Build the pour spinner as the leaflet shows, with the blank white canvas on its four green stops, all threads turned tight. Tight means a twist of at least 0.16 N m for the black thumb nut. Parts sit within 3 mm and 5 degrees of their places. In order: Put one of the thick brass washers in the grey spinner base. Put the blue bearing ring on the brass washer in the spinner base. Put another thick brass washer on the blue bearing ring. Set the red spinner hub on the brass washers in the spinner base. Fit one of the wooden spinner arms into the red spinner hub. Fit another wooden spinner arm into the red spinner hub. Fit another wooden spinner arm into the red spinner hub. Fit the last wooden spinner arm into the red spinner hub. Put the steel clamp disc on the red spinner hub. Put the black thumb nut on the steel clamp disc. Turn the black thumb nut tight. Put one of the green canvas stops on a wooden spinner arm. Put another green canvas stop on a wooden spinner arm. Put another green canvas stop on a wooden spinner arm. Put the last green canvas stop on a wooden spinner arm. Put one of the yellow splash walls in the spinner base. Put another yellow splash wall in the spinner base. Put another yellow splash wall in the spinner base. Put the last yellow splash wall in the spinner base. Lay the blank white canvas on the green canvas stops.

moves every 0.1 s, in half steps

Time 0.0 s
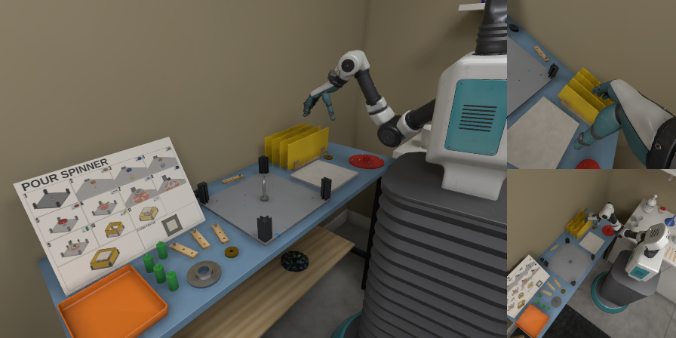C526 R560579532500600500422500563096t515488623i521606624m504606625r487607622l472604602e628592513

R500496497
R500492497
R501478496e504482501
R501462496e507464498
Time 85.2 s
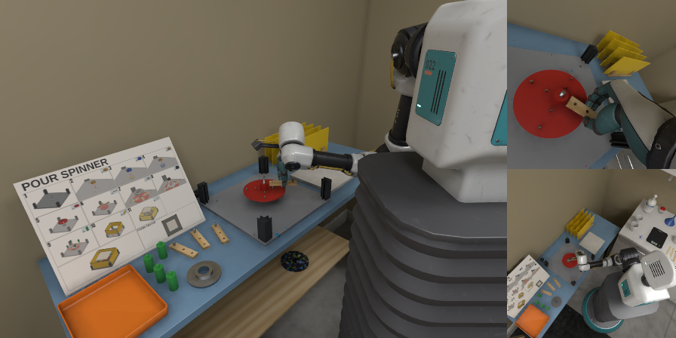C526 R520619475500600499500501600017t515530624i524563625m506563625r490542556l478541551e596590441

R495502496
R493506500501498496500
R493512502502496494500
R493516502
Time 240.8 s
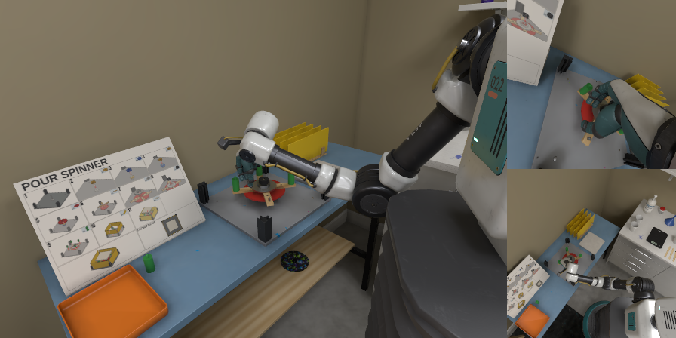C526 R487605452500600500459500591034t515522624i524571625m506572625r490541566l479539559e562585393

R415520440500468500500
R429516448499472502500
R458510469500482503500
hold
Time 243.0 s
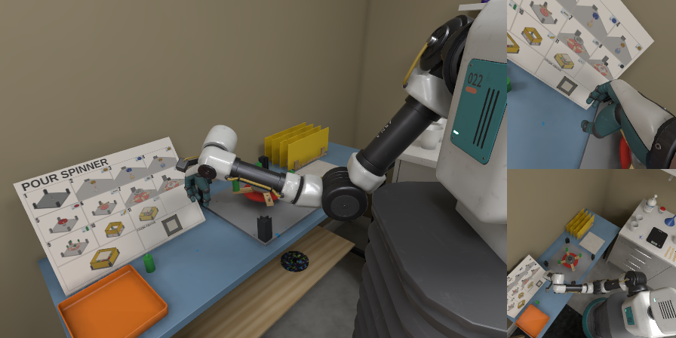C526 R453609431500600500427500569034t515522624i524571625m506572625r490541566l479539559e543584390

B502485539
B501493520
hold
hold
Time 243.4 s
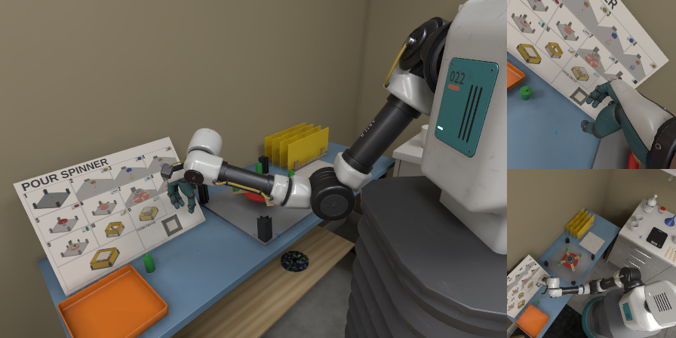C526 R446608425500600500422500563034t515522624i524571625m506572625r490541566l479539559e539584390

hold
hold
hold
hold
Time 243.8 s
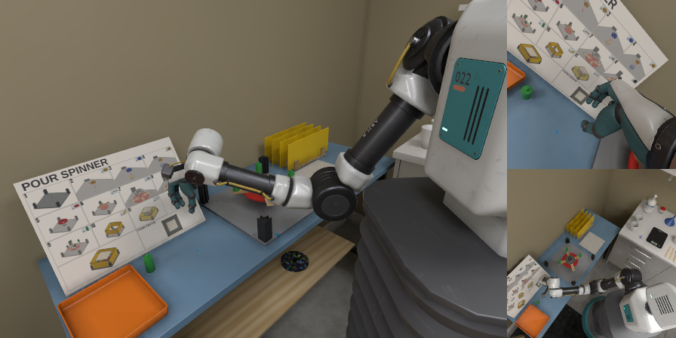C526 R446608425500600500422500563034t515522624i524571625m506572625r490541566l479539559e539584391

hold
hold
hold
hold
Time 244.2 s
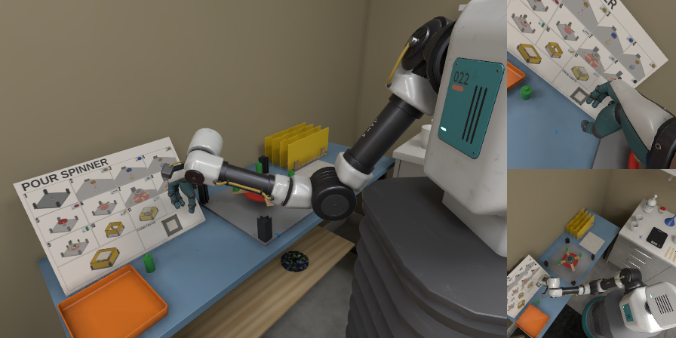C526 R446608425500600500422500563034t515522624i524571625m506572625r490541566l479539559e539584391

R477512474500490500500
R458526449500480500500
R443534432500472500500
R440540426500470500500
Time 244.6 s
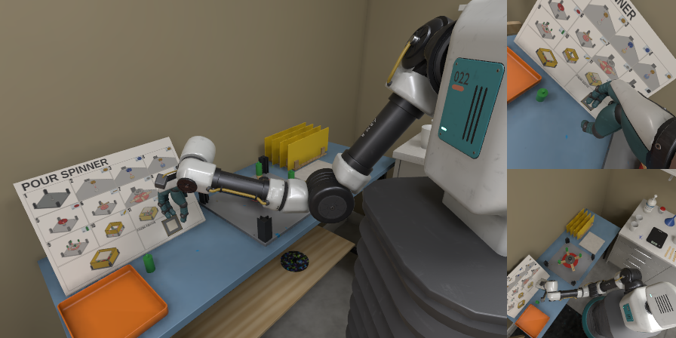C526 R440612416500600500415500553034t515522624i524571625m506572625r490541566l479539559e535582385

R437540424500470500500
R438540425500470500500
R445534433502472501500
R454530444500476503500
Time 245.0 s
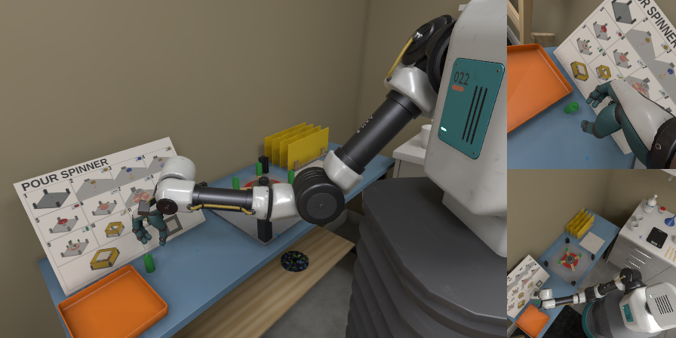C526 R427620402500600500406500533034t515522624i524571625m506572625r490541566l479539559e527577378

R472520467499486502500
R488508486
hold
hold
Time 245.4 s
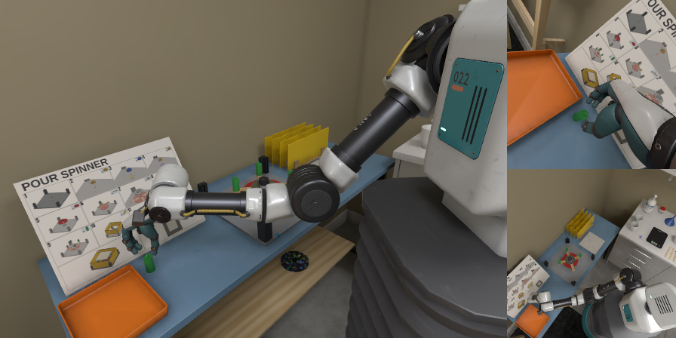C526 R424622397500600500404500527034t515522624i524571625m506572625r490541566l479539559e525575377

R498522499
R498540499
R498544499
R498534499
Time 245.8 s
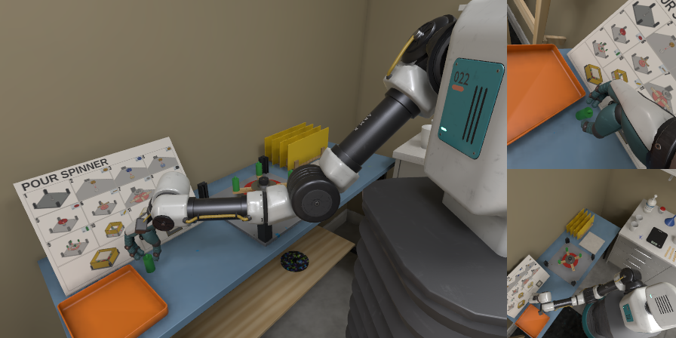C526 R424627397500600500404500527034t515522624i524571625m506572625r490541566l479539559e525575377

R498520499
hold
R497502498
Rt500506500i500495500m500494500
Rt500512500i500489500m500488500
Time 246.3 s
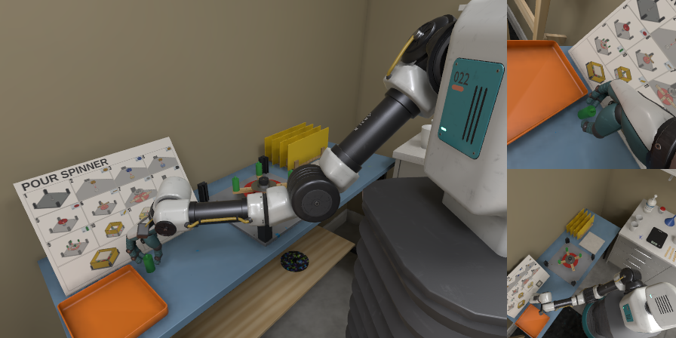C526 R424630398500600500404500528033t515523624i524570625m506571625r490541566l479539559e525575377

Rt500512500i500489500m500488500
Rt500504500i500496500m500498500
Rt501506498i499500499m500498498r500500499l500500499
Rt501514495i499497498m500495496r500500497l500500497
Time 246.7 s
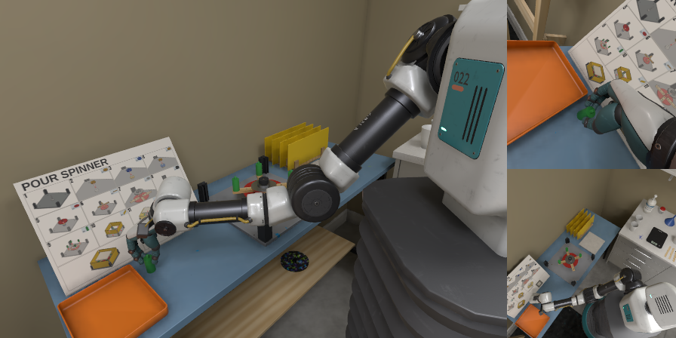C526 R424630398500600500404500528019t515529625i524563625m506564626r490541566l479539559e525575377

Rm500493497
Ri499495498r500500497
Rt501512496i499493498m499491497r500500497l501501498
Rl501501498
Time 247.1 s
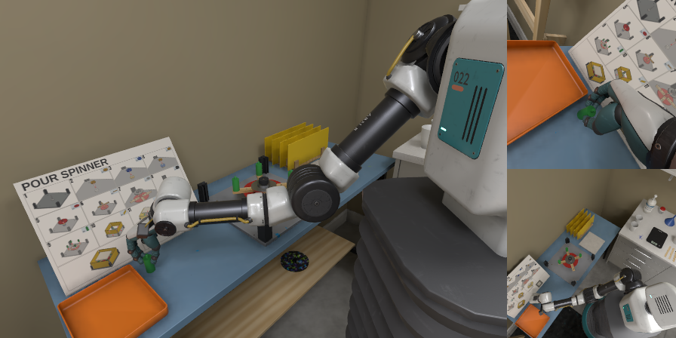C526 R424630397500600500404500528017t515532624i524563625m506564625r490541562l479539556e525575377

Rr500500497l501501498
R498496499t500513496r500500497l500500498
R502468501501502498500
R510440507501506498500i499495499m500493497r500501497l500500498
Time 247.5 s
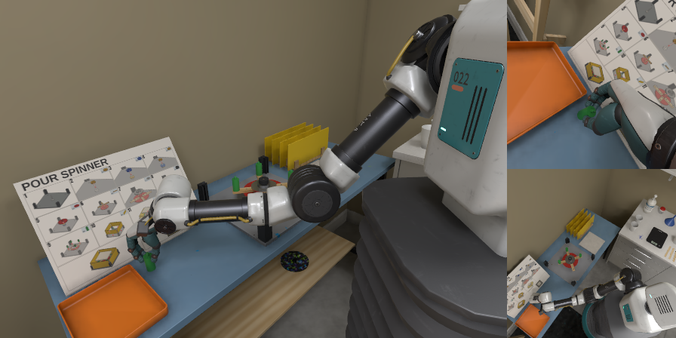C526 R425627398500600500404500528016t515531624i524562625m506563625r490541559l479540554e526576377

R534430522500512500500t500514496i499494499m500492497l500501498
R562440538500520500500
R578458549500526500500t501516495i499493498m500491497r499501499l500501499
R585472557501528498500t501519494i498492497m500490496l500501499
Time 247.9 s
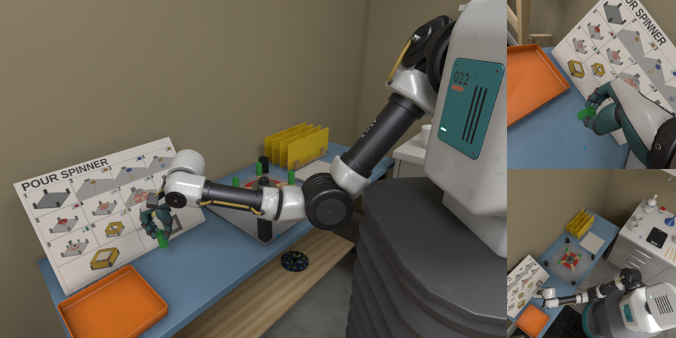C526 R436614405499600500409499540016t515531624i524562625m506563625r490542557l478541552e534582379

R588482559500528497500t501520493r499501499
R588486556500530497500r500501499
R588488556501530498500
R589488558501530498500
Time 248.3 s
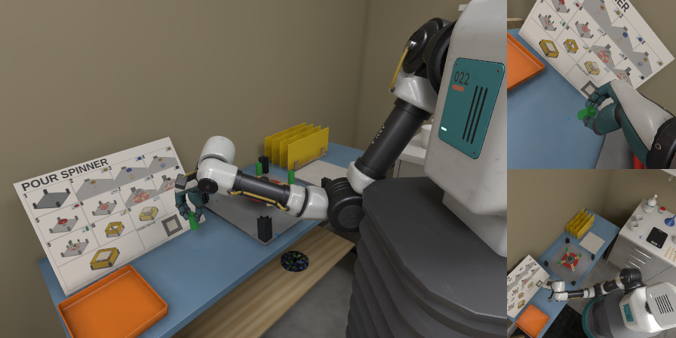C526 R455610418499600500419499559016t515532624i523562625m506563625r490543556l478542551e548589386

R589488558501530498500
R588488559501530498500
R588490559501528498500
R588490556501528498500
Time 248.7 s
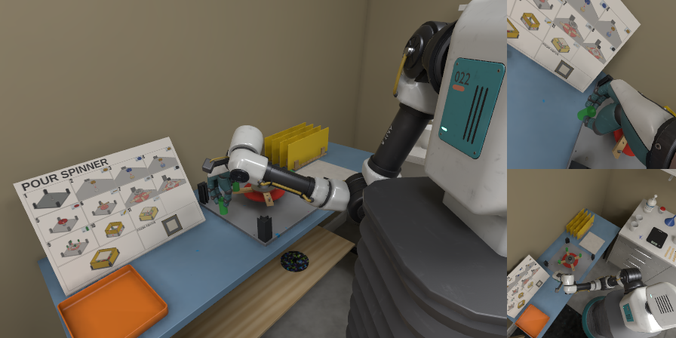C526 R475608431499600500433499574016t515532624i523562625m506563625r490543556l478542551e562592398

R586488555498530499500
R584488554500530500500
R581492552501528498500
R576498548501526498500t501517495i499493498
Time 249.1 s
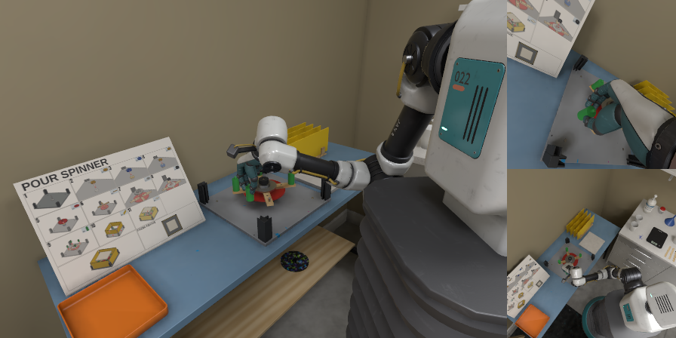C526 R494605443499600500450500587016t515532624i523562625m506563625r490543556l478542551e580587418

R565510540500522500500t501519493i499492497m500489495
R549526528498518499500t500514496i499494499m500492497
R527524514498512499500t500513497i499495499
hold
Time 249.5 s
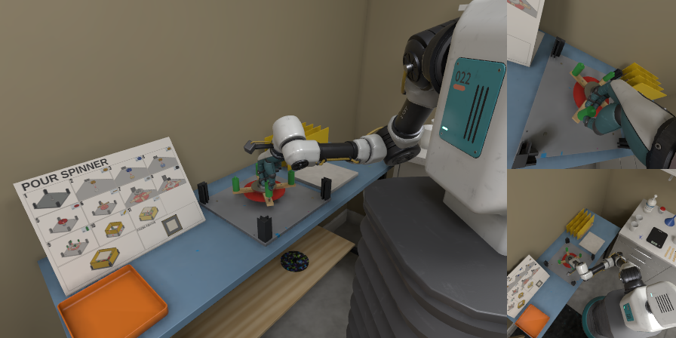C526 R506608451499600499463501593016t515531624i523562625m506563625r490543556l478542551e593572437

Rt500513496
hold
R490506493503500500500
R491510496
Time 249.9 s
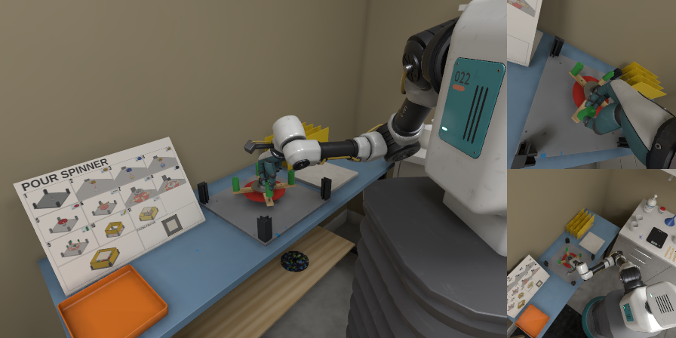C526 R506608451500600499463501593016t514531624i523562625m506563625r490543556l478542551e593572437

R490516497
R488518496
R489518495
R492518494
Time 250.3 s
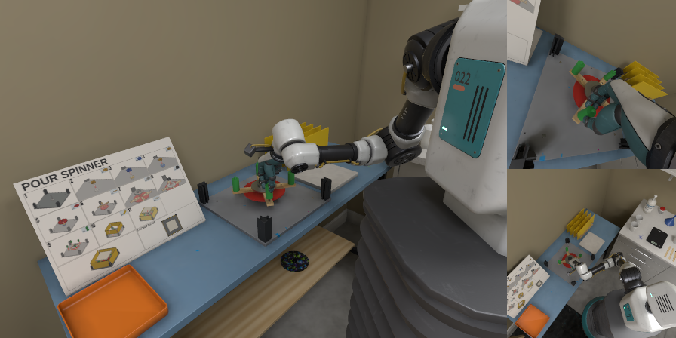C526 R506611452500600499463500593016t514531624i523562625m506563625r490543556l478542551e593574435

R492518494
R493520492
R493520492
R494516495
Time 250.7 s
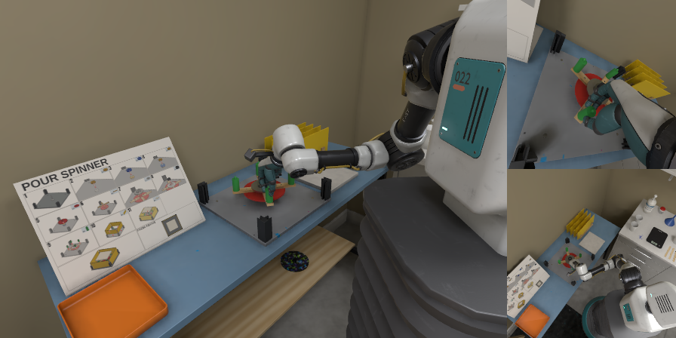C526 R506614452500600500463500593016t514531624i523562625m506563625r490543556l478542551e594576432

hold
Rt500516495i499494498
Rt501518494i499493497m500491496
Rt501520493i499492497m500490495
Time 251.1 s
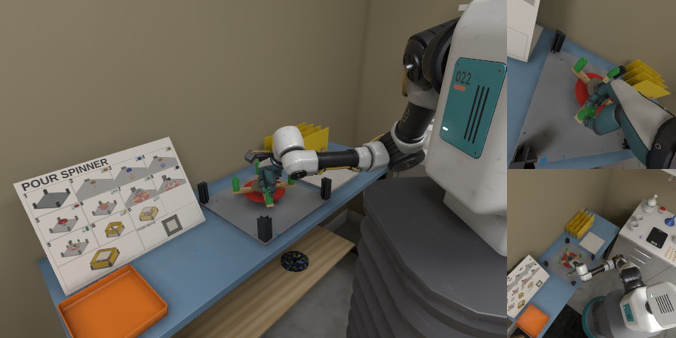C526 R506615452499600500463500593016t514531624i523561625m506563625r490543556l478542551e594577432

R490504493
R488502493i499493498m500490496
R485502494
R485504494t501517494i499494498m500491496
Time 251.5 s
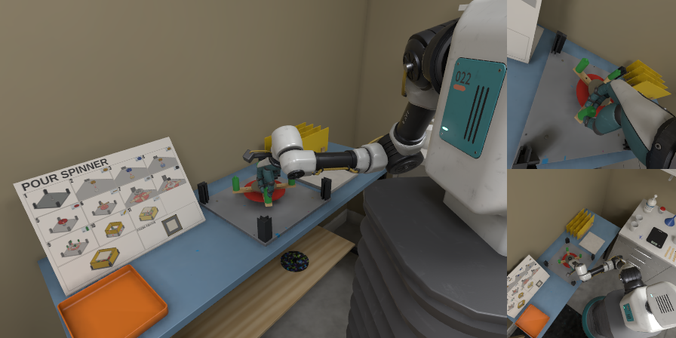C526 R505614452499600499463500593016t514531624i524561625m506563625r490543556l478542551e593578431

R485504494t501519494i499493498m500490496
R485504494
R486504495
R488504496
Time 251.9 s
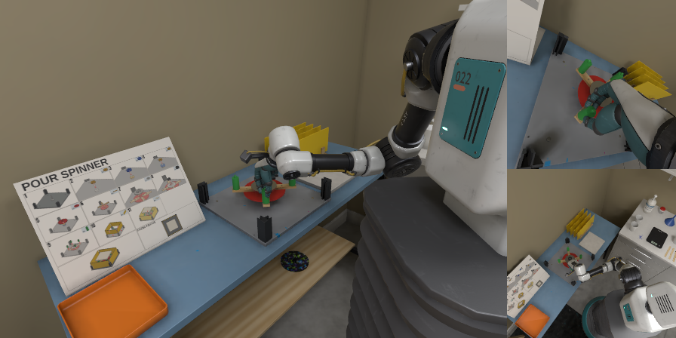C526 R503615451500600500463500593016t514531624i524561625m506563625r490543556l478542551e591579429

R488504496
R488504496
hold
R491504496
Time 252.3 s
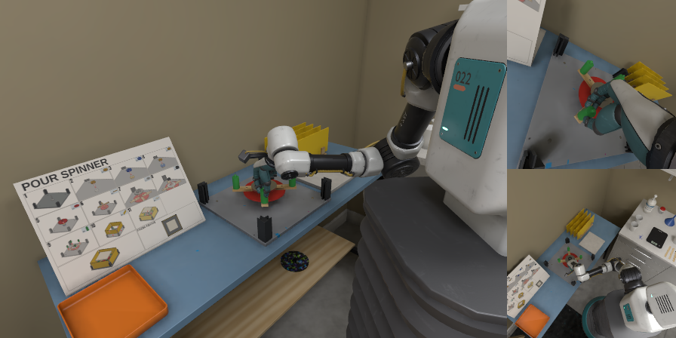C526 R502614451500600500463500593016t514531624i524561625m506563625r490543556l478542551e590580428

hold
hold
R494504495
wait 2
Rt501512497i499496499m500494498
Rt500502500i500499500m500499500
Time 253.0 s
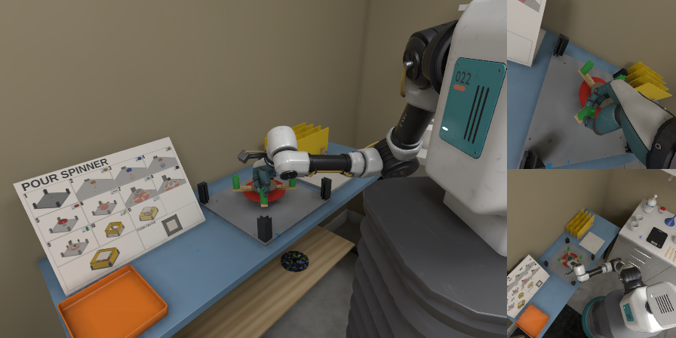C526 R502614451500600500463500593016t514531624i524561625m506563625r490543556l478542551e589580428

Rt500498500i500502500m500502500
Rt500497500i500504500m500504500
R494504495t500493500i500508500m500508500r500499502l500499501
Rt501493500i500508500m500508500r500497503
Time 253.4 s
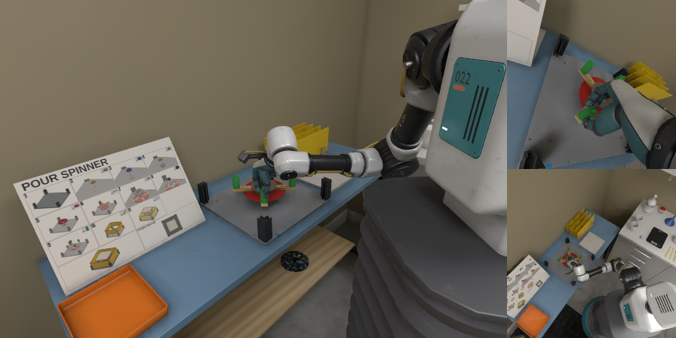C526 R502615452500600500463500593024t514527624i524565625m506567625r490542556l478542551e589580427

Rt501495500m500505500r500500505l501498505
Rm500501500r500499504l500499503
R494492495r500500507l501499506
R492464494r500499505
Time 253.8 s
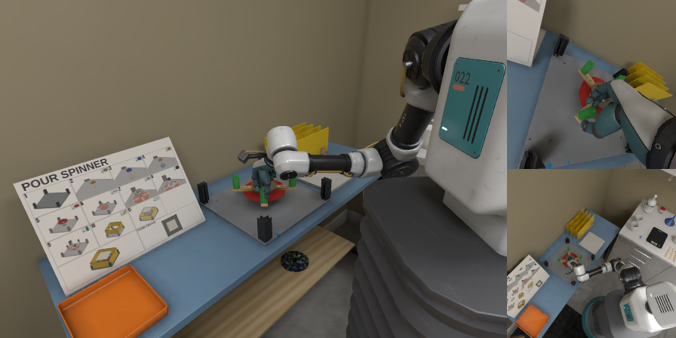C526 R502614452500600500463500593034t515522624i524571625m506571625r490541562l478540555e589580428

R485442497501496498500r500500504l501499504
R468438506503490500500
R451454519502482501500t500505500i499492500m500495500r500500501
R435478532503474502500i499491500
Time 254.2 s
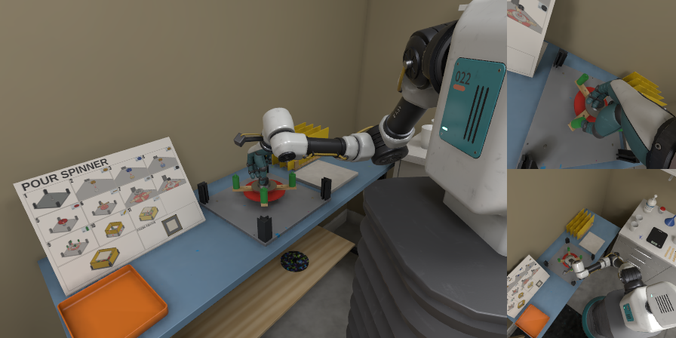C526 R498602454499600500456500590032t515523624i524570625m506570625r490540566l479539559e585572439

R430498535504470501500t500505500i500496500m500495500
R432510532504472501500t500504500i500496500m500495500
R448512524503480502500t500504500m500495500
R470510510503490502500t500504500
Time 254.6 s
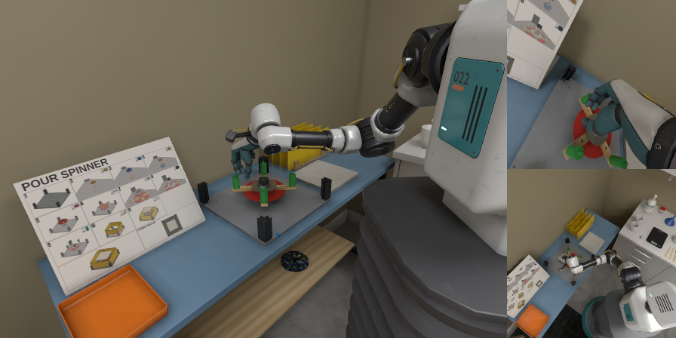C526 R486602462499600502440498580019t515528624i524562625m506564625r490540566l479539559e579570441

Rt500504499
Rt500502500
Rt500504499i500498500m500498499
Rt500501500i500499500m500499500 B500499498
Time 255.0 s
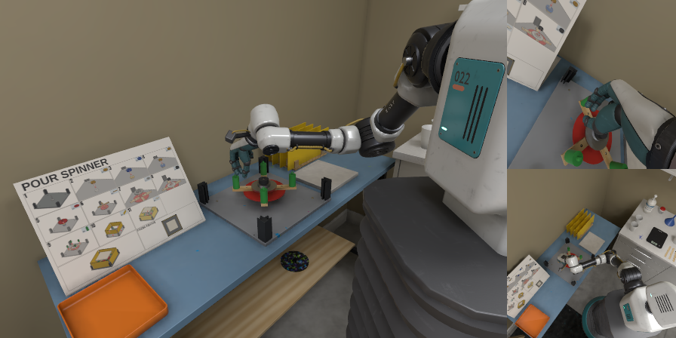C526 R485603463498600502439497579015t515532624i524561625m506562625r490540566l479539559e579570441

Rt499500500i500501500m500501500 B500495489
Rm500501501 B501490475
B501484461
R494506501 B501478448
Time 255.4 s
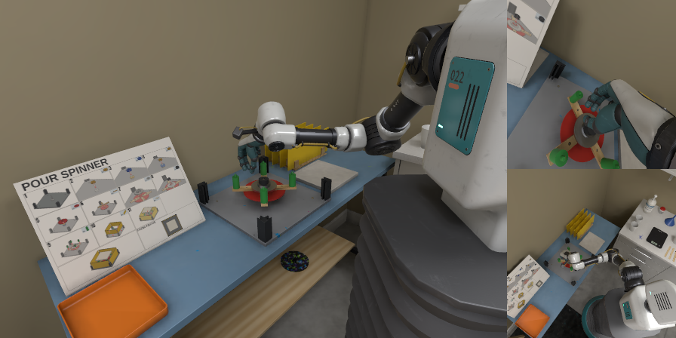C526 R494602472498600503445497583014t515532624i524562625m506562625r490540566l479539559e586570445

Rt500499500 B501473438
B501470430
B500469427
B500469426
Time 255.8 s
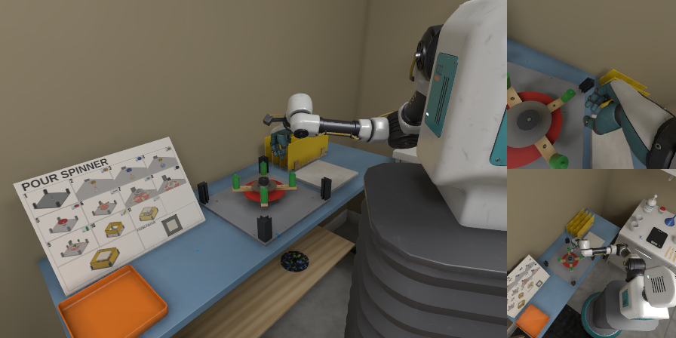C526 R518603497499600503460497592015t515532624i524562625m506562626r490540566l479539559e608569454

B500471429
B500473435
B500476443
B501481456
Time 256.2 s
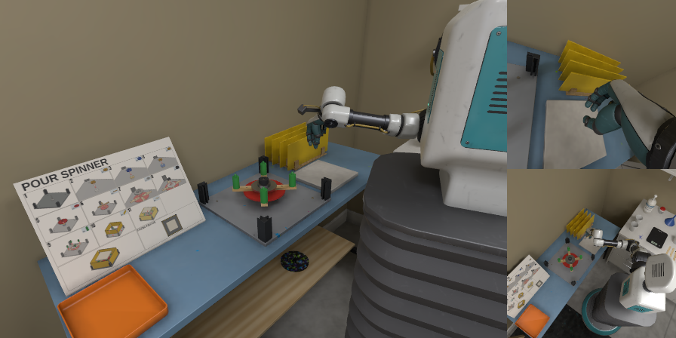C526 R557603520499600503482497598015t515532624i524562625m506562626r490540566l479539559e631570458

B501487468
B501493483
hold
hold
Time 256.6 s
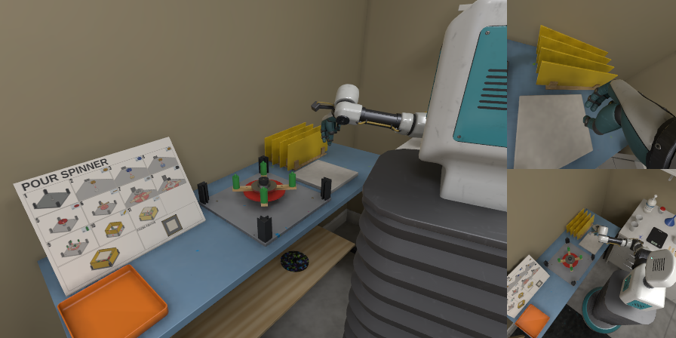C526 R568603525499600503488497599015t515532624i524562625m506562626r490540566l479539559e638570459

hold
hold
hold
hold
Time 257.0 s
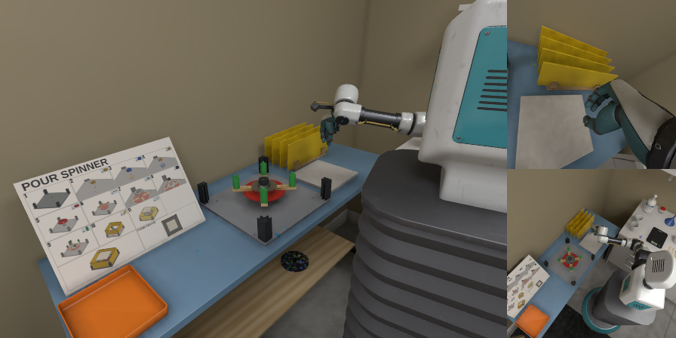C526 R568603525499600503488497599015t515532624i524562625m506562626r490540566l479539559e638570459

hold
hold
R478498531503486500500
R465494561503472500500
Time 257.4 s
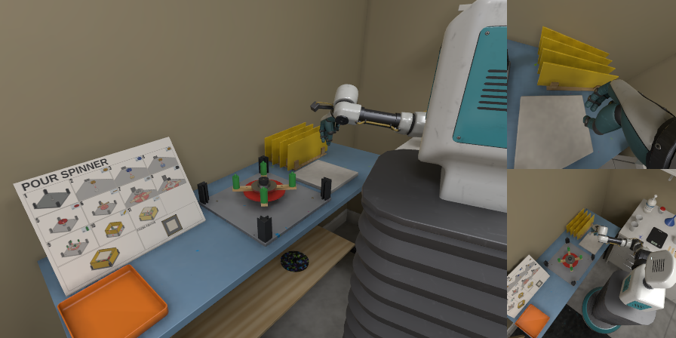C526 R568603525500600503487497599015t515531624i524562625m506562626r490540566l479539559e638569460

R458490581503466500500
R454488587504462501500
R451486591504460501500
R452488589503460502500
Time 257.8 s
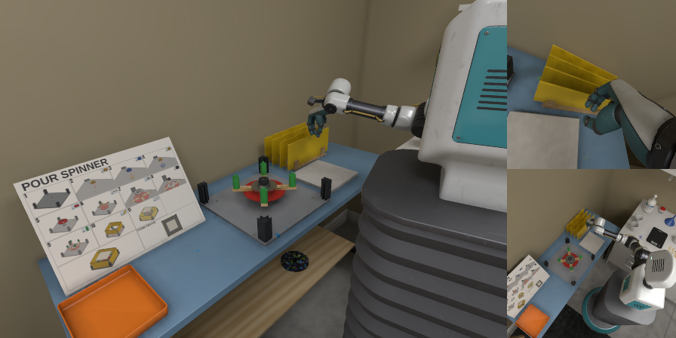C526 R559600545498600505458495591015t515531624i524562625m506562626r490540566l479539559e627567466

R454492590505460504500
R455498589505462504500
R460512575503466502500
R466524557503472502500
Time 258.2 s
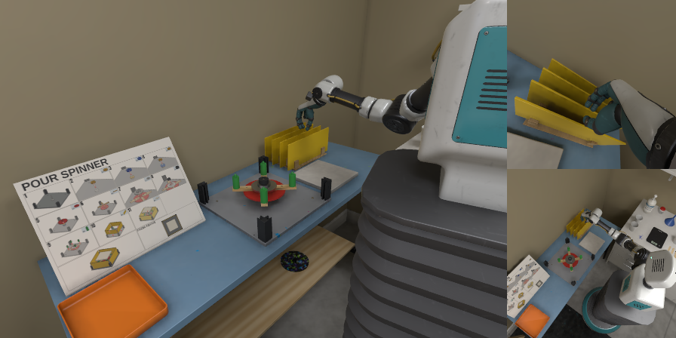C526 R551599562495600506438493578015t515531624i524562625m506562626r490540566l479539559e608563473

R479520529504484501500
hold
hold
hold
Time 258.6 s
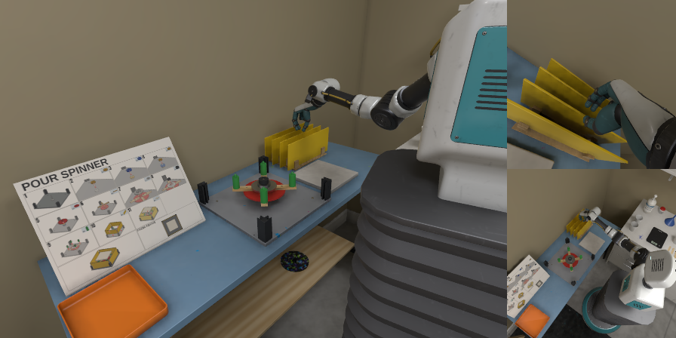C526 R548602568494600507431491571015t515531624i524562625m506562626r490540566l479539559e602560474

R498520496
R498540496497500500500
R496544495
R496530495
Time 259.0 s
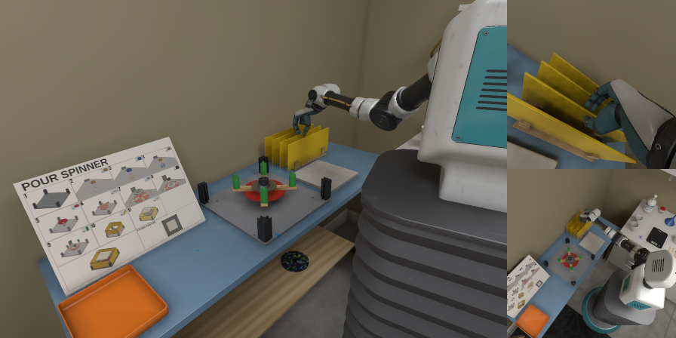C526 R548608567494600506431491572015t515531624i524562625m506562626r490540566l479539559e600561474

R498516493
hold
hold
R498500496t500504500i500496500m500494499
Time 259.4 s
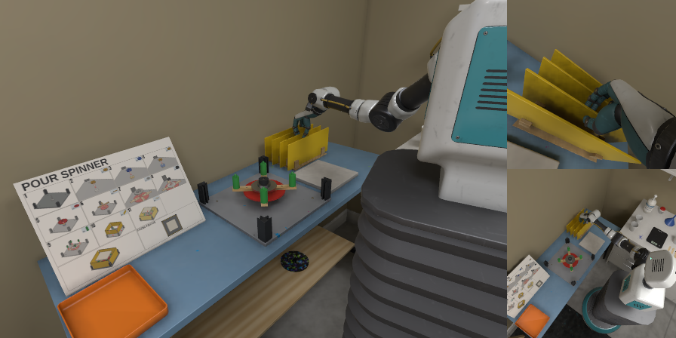C526 R548611567494600506431491572015t515531624i524562625m506562626r490540566l479539559e600562473

hold
Ri500496500m500495500
Rt500504500i500496500m500496500
Ri500496500m500496500
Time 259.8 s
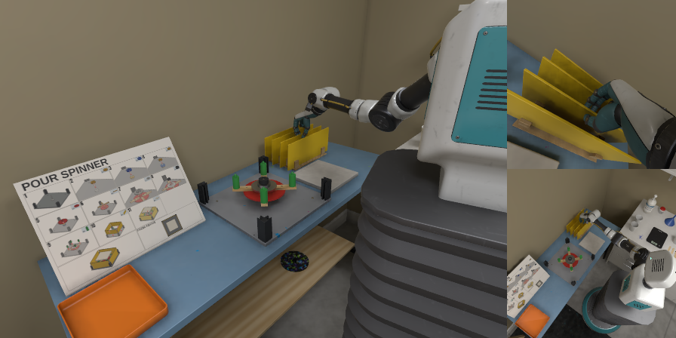C526 R548611567494600506431491572006t515536624i524558625m506555625r490540566l479539559e600561473

Rt500504500i500495500m500495500
Rt500499500i500495500m499500500
Rt500501500i500498500m500499500
Rt501507498i499499499m500497498r500500499
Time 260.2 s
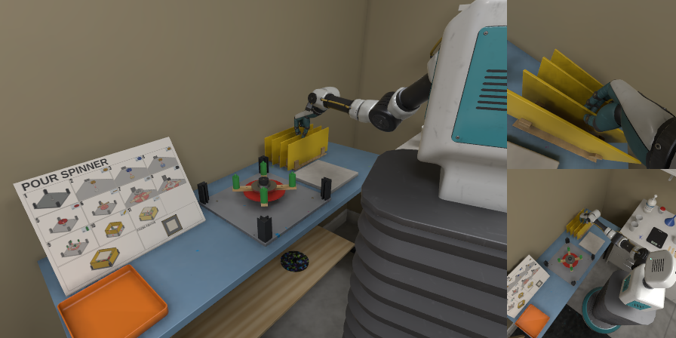C526 R548611567494600506431491572003t515535625i524553626m506554626r490540566l479539559e600561473

Rt502514496i499497498m500494497r500500497l500500498
Rt502516494i498495497m499493496l501500497
Rr500500497
Rt501514495i499494497m499492496r500500497l501501497
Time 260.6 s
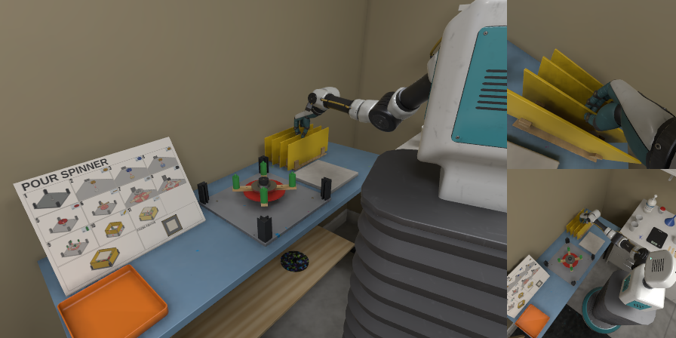C526 R548611567494600506431491572000t515538624i523554625m506554625r490540563l479539557e600561473

Ri499493498r500500497
Rr500500497l500500498
Rr500500497l500500498
hold
R498498493i499494498r500501497l500501498
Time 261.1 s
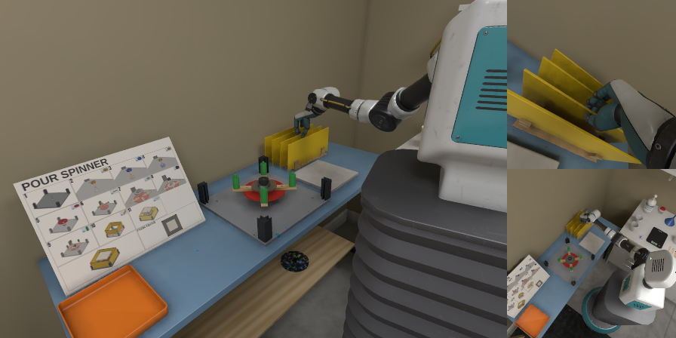C526 R548611567494600506431491572000t515538624i523553625m506553625r490540559l479540553e600561473

R498496493
hold
R498498496r499501499l500501499
hold
hold
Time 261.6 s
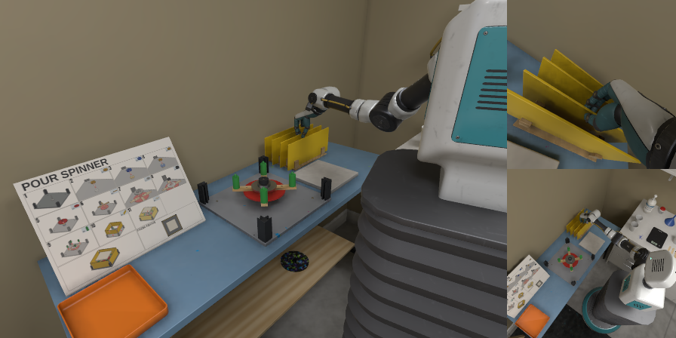C526 R548610567494600506431491572000t515538624i524553625m506553625r490541557l478541552e600562473

R498464496r500501499l500501499
R496428495
R493404492
R485406484
